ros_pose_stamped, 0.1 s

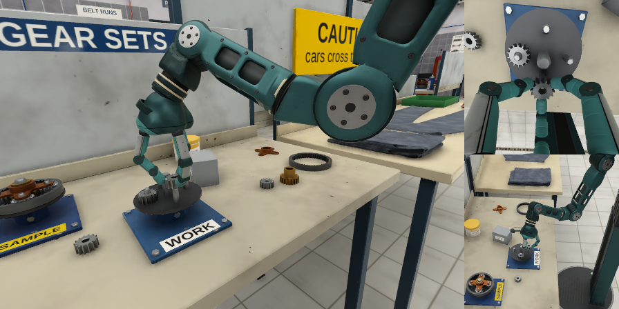R 417 267 115, 0 0 -100, -29 -96 0, 31, tips 0 -23 150, 21 12 151, -21 12 151. Base. Camera -25 362 295, 85 -43 -31, -47 -88 -5
pose: {position: {x: 0.4170, y: 0.2667, z: 0.1152}, orientation: {x: 0.989, y: -0.147, z: 0.000, w: 0.001}}
gripper: {position: 0.0310}
thumb: {thumb_x: 0.0000, thumb_y: -0.0230, thumb_z: 0.1504}
index: {index_x: 0.0209, index_y: 0.0121, index_z: 0.1509}
middle: {middle_x: -0.0210, middle_y: 0.0121, middle_z: 0.1508}
base: {forward: 0.0000, left: 0.0000, turn_left: 0.000}

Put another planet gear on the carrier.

pose: {position: {x: 0.4175, y: 0.2674, z: 0.1108}, orientation: {x: 0.989, y: -0.151, z: 0.002, w: 0.005}}
gripper: {position: 0.0158}
thumb: {thumb_x: 0.0000, thumb_y: -0.0060, thumb_z: 0.1424}
index: {index_x: -0.0066, index_y: -0.0014, index_z: 0.1348}
middle: {middle_x: 0.0060, middle_y: -0.0014, middle_z: 0.1347}
